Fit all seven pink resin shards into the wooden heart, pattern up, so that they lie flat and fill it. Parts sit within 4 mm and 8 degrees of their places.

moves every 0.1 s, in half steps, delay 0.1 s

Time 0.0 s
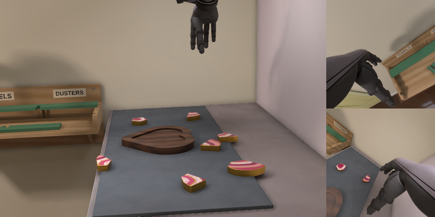C513 R525533591500600500493500600096t515488623i526605624m505606625r484606622l460602603e554471490 L305533622500600500507500400096t515512623i526395624m505394625r484394622l460398603e329503523

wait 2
Rr501490501l500498501
Rr504458494l505476507
Rr505437467l511447495
Rr503451447l512441467
Rr501480455l507464454
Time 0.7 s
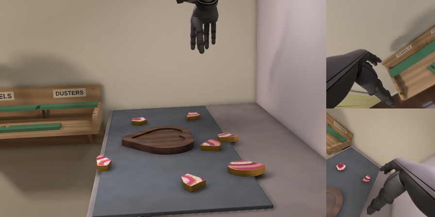C513 R525533591500600500493500600096t515488623i526605624m505606625r488560612l467572609e554471490 L305533622500600500507500400096t515512623i526395624m505394625r484394622l460398603e329503523

Rl501491467
Rr500500493l499502486
Rl500501494
R494504494500504500500t500504501i500497501m500496500r500500499
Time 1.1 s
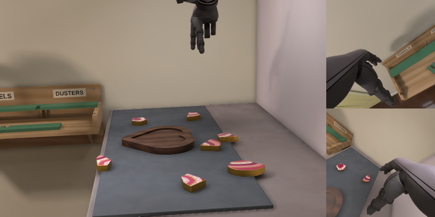C513 R525533591500600500493500600096t515488623i526605624m505606625r489540567l473538562e554471490 L305533622500600500507500400096t515512623i526395624m505394625r484394622l460398603e329503523

R485512486500508500500t500506502m500497501r500500499
R472526473500516500500t500521504i499489503m500489501r500501498l500500497
R462538459500526500500t500501500i500499500m500498500r500501500l500500499
R458550447500534500500t500495499m500501499r500500501
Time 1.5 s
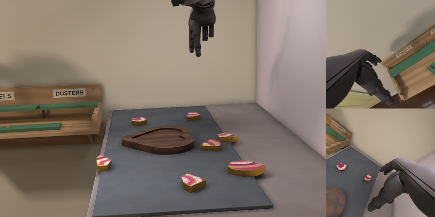C513 R522535588500600500499500600089t515496625i525600626m505601626r489540565l473538559e548480485 L305533622500600500507500400096t515512623i526395624m505394625r484394622l460398603e329503523

R458558440500538500500l500500501
R465562435500540500500l500500501
R474564433498542499500
R486564436498542499500
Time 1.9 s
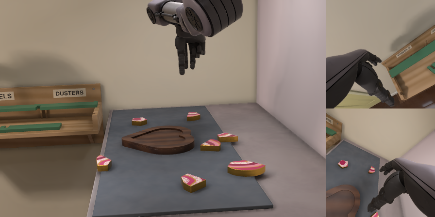C513 R513547575499600500527500596095t515492624i526602625m505602625r489540566l473538559e520503470 L305533622500600500507500400096t515512623i526395624m505394625r484394622l460398603e329503523

R495564437500542500500
R508562439500542500500
R520560439500542500500
R530562438500542500500
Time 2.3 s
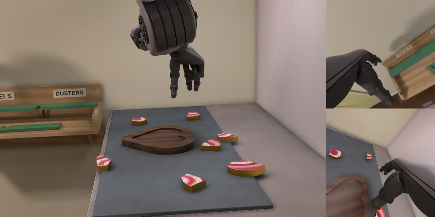C513 R512561562499600500556500583096t515491624i526602625m505602625r489540566l473538559e501507459 L305533622500600500507500400096t515512623i526395624m505394625r484394622l460398603e329503523

R540562438498540499500
R548560443498538499500
R551556450501536498500
R545544460501530498500
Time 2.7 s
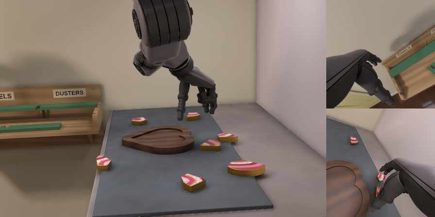C513 R520574548499600500578501562096t515491624i526602625m505602625r489540566l473538559e500505454 L305533622500600500507500400096t515512623i526395624m505394625r484394622l460398603e329503523

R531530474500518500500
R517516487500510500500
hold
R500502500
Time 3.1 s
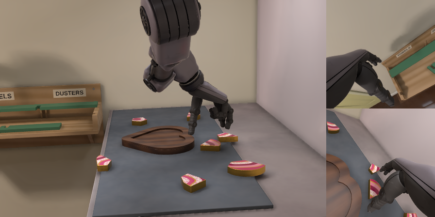C513 R527582542500600500587500549096t515491624i526602625m505602625r489540566l473538559e503503453 L305533622500600500507500400096t515512623i526395624m505394625r484394622l460398603e329503523

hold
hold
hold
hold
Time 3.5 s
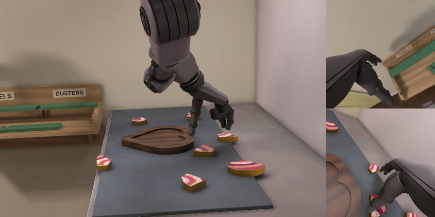C513 R527582542500600500587500549096t515491624i526602625m505602625r489540566l473538559e503503453 L305533622500600500507500400096t515512623i526395624m505394625r484394622l460398603e329503523

R499500494t500502500i500497500m500498500
R496502491t500504501i500497501
R493508481t500515503i499492502m500492501r500500498l500500498
R491516477t500502500i500498500m500497500r500499500l500500501
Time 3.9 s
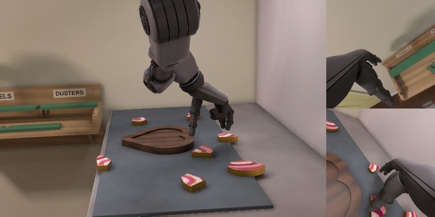C513 R527582541500600500587500549090t515495625i525600626m505600625r489540566l473538559e502503452 L305533622500600500507500400096t515512623i526395624m505394625r484394622l460398603e329503523

R491522480t500508501i500496500m500496500r500500499l500500499
R496522488t500493499i500504499m500502500r500500501l500500501
R499514494t500495499i500502499m500502500
hold
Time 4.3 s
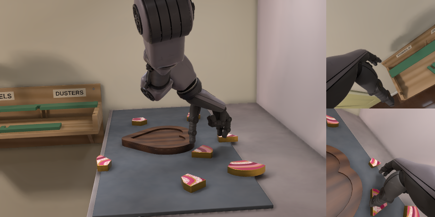C513 R525587537500600500587500549084t515498626i525597626m505597626r489540566l473538559e500503451 L305533622500600500507500400096t515512623i526395624m505394625r484394622l460398603e329503523

hold
hold
hold
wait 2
R498500496498488499500i500499500
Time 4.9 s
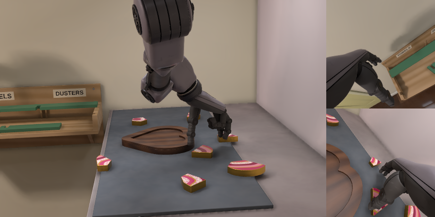C513 R525587537500600500587500549087t515495625i525598625m505598625r489540566l473538560e500503451 L305533622500600500507500400096t515512623i526395624m505394625r484394622l460398603e329503523

R496500491498476499500t500504501i500497501m500498500r500500499l500500499
R494500484500458500500t500500499i500499500m500499500r500501500l500500499
R488500481502444501500t500501500i500499500r500501500l500501500
R487500475501436503500t500507501i500497500m500496500r500500499l500500499
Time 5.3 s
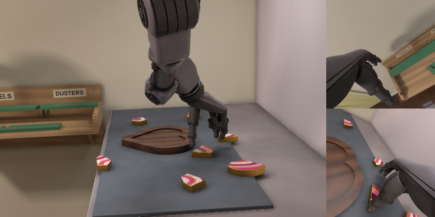C513 R524587534501600500569500572084t515497625i525596625m505597625r489541566l473538559e504498446 L305533622500600500507500400096t515512623i526395624m505394625r484394622l460398603e329503523

R489500476499436502500t500499500i500501500m500500499r500499500l500500501
R492500483500452500500t500498499m500501500
R495500490502470501500r500500501
R496500495502484501500
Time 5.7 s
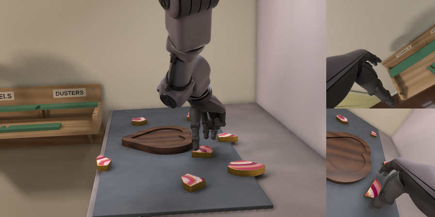C513 R522587530501600500541500591084t515497625i525596626m505597625r489540566l473538560e510492443 L305533622500600500507500400096t515512623i526395624m505394625r484394622l460398603e329503523

hold
hold
hold
hold
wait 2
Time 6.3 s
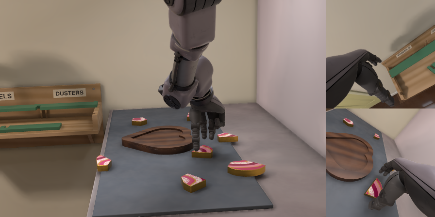C513 R522587530500600500537500593085t515497624i525596626m505597625r489540566l473538560e512490442 L305533622500600500507500400096t515512623i526395624m505394625r484394622l460398603e329503523

R500512500500498500500t500505500i500497500m500497500
R500522500t500508500i499493500m500493500
R499522502t500510500i499491500m500490500
R500516500t500510500i499490500m500490500
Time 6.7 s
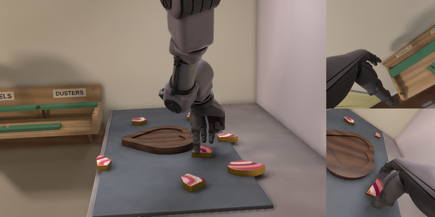C513 R522590530500600500536500593071t515504624i524590626m505590625r489540566l473538560e511492443 L305533622500600500507500400096t515512623i526395624m505394625r484394622l460398603e329503523

R500510500t500511500i499490500m500490500
R500504500t500510500i499490500m500489500
R500502500t500502500i500499500m500499500r500500499l500500499
Rt501506500i500499500m500500499r500500497l500500497
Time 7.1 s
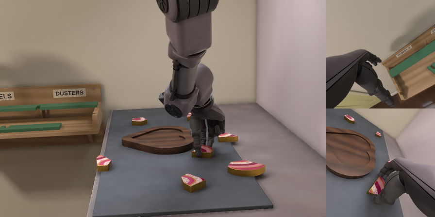C513 R522591530500600500536500593054t514511624i524582626m505579626r489540566l473538560e510493444 L305533622500600500507500400096t515512623i526395624m505394625r484394622l460398603e329503523

hold
Rt501508500i500495500m500498500r500500497l500500497
Rm500498500r500500497l500500498
Rm500498500r500500497l500500498
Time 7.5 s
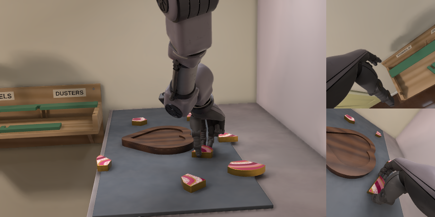C513 R522592530500600500536500593054t515513625i524583626m505580625r489540563l473538556e510493444 L305533622500600500507500400096t515512623i526395624m505394625r484394622l460398603e329503523

Rr500500497l500500498
Rr500501497l500501498
Rl500501498
hold
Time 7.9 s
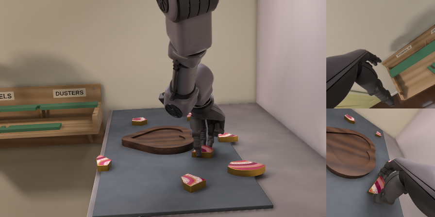C513 R522592530500600500536500593053t515513625i524583626m505579625r488541559l473538554e510493444 L305533622500600500507500400096t515512623i526395624m505394625r484394622l460398603e329503523

R500498500r500501499l500501499
R499486502
R499472502
R498460503500506500500
R492456505500516500500
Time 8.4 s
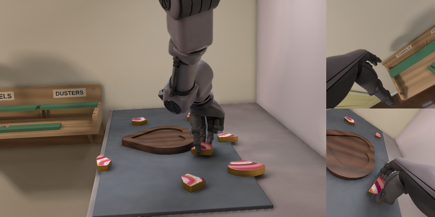C513 R522587530500600500537500593053t515513625i524583626m505579625r488542557l472539552e512490442 L305533622500600500507500400096t515512623i526395624m505394625r484394622l460398603e329503523

R484466511500530500500
R479480515500540500500
R474490522500550500500
R472498522500556500500
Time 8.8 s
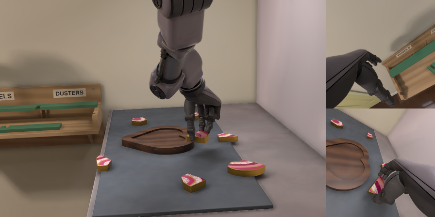C513 R518581533500600500559500581053t515513625i524583626m505579625r488542557l472539552e502495442 L305533622500600500507500400096t515512623i526395624m505394625r484394622l460398603e329503523

R469500523500558500500
R471500524498560499500
R469500526498560499500
R471500524500558500500
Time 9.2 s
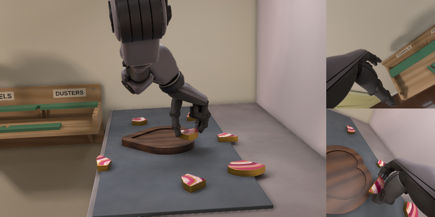C513 R512581538500600500588500547053t515513625i524583626m505579625r488542557l472540552e483506450 L305533622500600500507500400096t515512623i526395624m505394625r484394622l460398603e329503523

R472502522500560500500
R471502524498560499500
R472504522498554499500
R477506518500546500500
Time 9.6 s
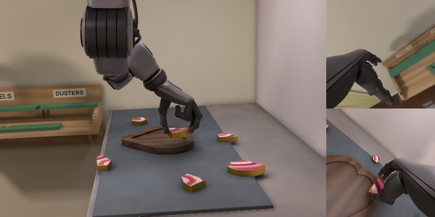C513 R506581542500600500600500509053t515513625i524583626m505579625r488542557l472540552e473512461 L305533622500600500507500400096t515512623i526395624m505394625r484394622l460398603e329503523

R484508514500534500500
R490506508500520500500
R496504502498510499500
hold
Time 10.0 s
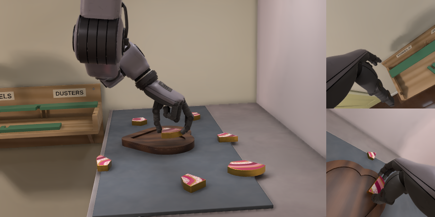C513 R502582545500600500599500483053t515513625i524583626m505579625r488542557l472539552e468515470 L305533622500600500507500400096t515512623i526395624m505394625r484394622l460398603e329503523

R500500500499500502500
R500500500
hold
hold
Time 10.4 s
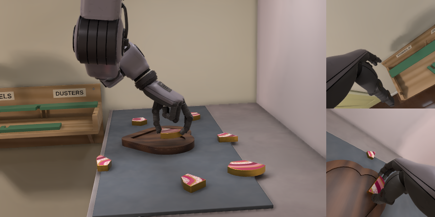C513 R502583545500600500598500481053t515513625i524583626m505579625r488542557l472540552e468515471 L305533622500600500507500400096t515512623i526395624m505394625r484394622l460398603e329503523

hold
R501504498
R501506498
R501508498
R500508500
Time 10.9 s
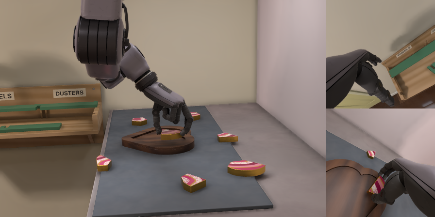C513 R502584545500600500598500482053t515513625i524583626m505579625r488542557l472540552e468515471 L305533622500600500507500400096t515512623i526395624m505394625r484394622l460398603e329503523

R500510500
R500514500
R500514500
R500510500
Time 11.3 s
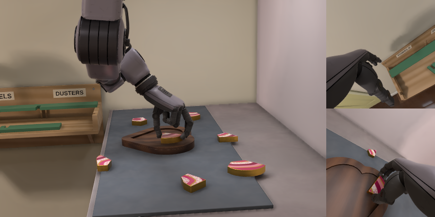C513 R502587545500600500598500482053t515513625i524583626m505579625r488542557l472540552e469515472 L305533622500600500507500400096t515512623i526395624m505394625r484394622l460398603e329503523

R501508498
R502504497
R502502497
hold
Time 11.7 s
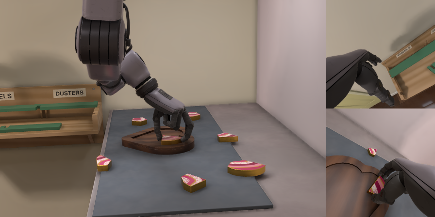C513 R502588545500600500598500482053t515513625i524583626m505579625r488542557l472540552e469515472 L305533622500600500507500400096t515512623i526395624m505394625r484394622l460398603e329503523

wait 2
R500502500t500503500i500497500
Rt499500500i500500501m500500501
R500502500t500499500i500501500m500501500
hold
R501502498500500500500t501499500i500502500m500502500
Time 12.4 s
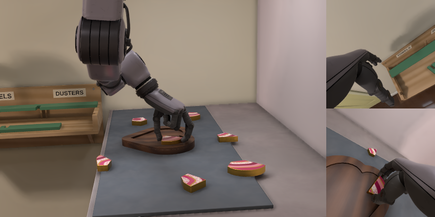C513 R502588545500600500598500482055t514511625i524584626m505579625r488542557l472540552e469515472 L305533622500600500507500400096t515512623i526395624m505394625r484394622l460398603e329503523

Ri500502500m500502500
Rt500497500i500505500m500504500
R500500500t500498500i500504500m500502500
R500488500t500495500i501507500m500506500r500499502l500499502
R499474497t500492500i501509499m500509500r500499505l500499504
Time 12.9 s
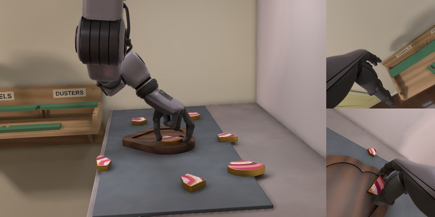C513 R502588544500600500598500482061t515509625i524588626m505583625r488542557l472540552e469515472 L305533622500600500507500400096t515512623i526395624m505394625r484394622l460398603e329503523

R501472487500504500500t500491500m500510500r500499506l500499505
R503476473500508500500i500503500r500499505l500499504
R506482454500512500500i500499500r500499504l500499503
R510488433500518500500i500498500
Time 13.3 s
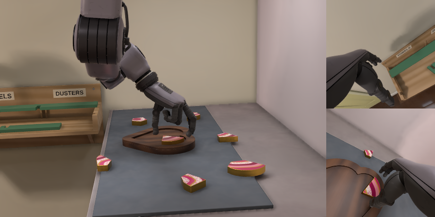C513 R503582542500600500598500479080t515500625i525596625m505593625r489540564l473538558e469514468 L305533622500600500507500400096t515512623i526395624m505394625r484394622l460398603e329503523

R513496416500522500500i500498500
R515500405500526500500
R514500400500526500500
R514500400500526500500
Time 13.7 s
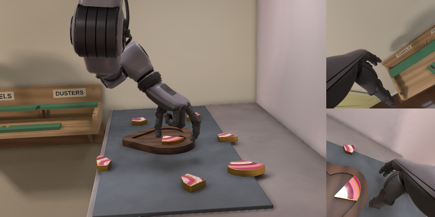C513 R505581524500600500593500464080t515499625i525594625m505594625r489540566l473537559e470509456 L305533622500600500507500400096t515512623i526395624m505394625r484394622l460398603e329503523

R514500400500528500500
R513500404498526499500
R515502403497526501500
R515506403499526502500
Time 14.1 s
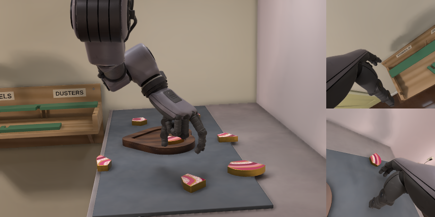C513 R508581503500600500584500446080t515499625i525594625m505594625r489540566l473537559e474501443 L305533622500600500507500400096t515512623i526395624m505394625r484394622l460398603e329503523

R513514409500524500500
R511520419500522500500
R508524443500516500500
R506522468498508499500
